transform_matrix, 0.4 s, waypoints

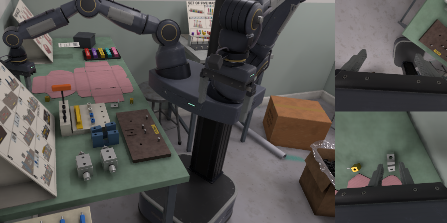R 568 -542 50, 0 0 -100, 49 -87 0, 35. L 433 317 288, 0 0 -100, 0 -100 0, 110. Base. Camera 993 593 633, -67 -53 -52, -66 75 7
right matrix: 0.870 0.493 0.002 0.568 0.493 -0.870 -0.002 -0.542 0.000 0.003 -1.000 0.050; gripper: 0.035
left matrix: 1.000 0.000 -0.002 0.433 0.000 -1.000 0.000 0.317 -0.002 0.000 -1.000 0.288; gripper: 0.110
base: 0.000 0.000 0.000

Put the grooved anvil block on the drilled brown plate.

right matrix: 0.874 0.485 -0.001 0.567 0.485 -0.874 -0.001 -0.542 -0.001 0.000 -1.000 0.019
left matrix: 1.000 0.000 -0.001 0.433 0.000 -1.000 -0.001 0.317 -0.001 0.001 -1.000 0.288
base: 0.000 0.000 0.001
